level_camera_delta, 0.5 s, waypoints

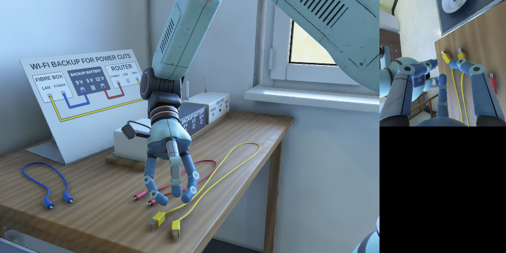R -27 307 574, 15 67 -72, -13 74 66, 30, tips 0 -23 147, 20 12 147, -20 11 147. Base. Camera 1144, 0 29 96, 100 0 0

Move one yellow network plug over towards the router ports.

R490508497500479499499t500500500i500500500m500499500
